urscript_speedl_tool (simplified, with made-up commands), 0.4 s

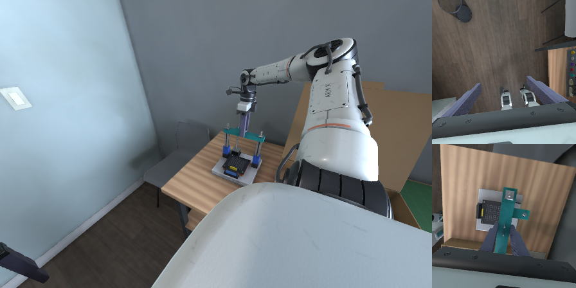R 140 365 634, 1 100 0, 48 -1 88, 32. L -402 399 33, 0 100 0, 50 0 87, 128. Base. Head -60 34. Camera 591, 0 57 82, 100 0 0

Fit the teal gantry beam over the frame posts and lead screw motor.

right: speedl(in_tool([0.002, 0.001, 0.125, 0.00, 0.00, 0.00]), a=5)
right: rq_move(213)
left: speedl(in_tool([0.000, 0.000, 0.000, 0.00, 0.00, 0.00]), a=5)
left: rq_move(0)
set_base([0.000, 0.000, 0.000])
set_head([0.00, 0.00])
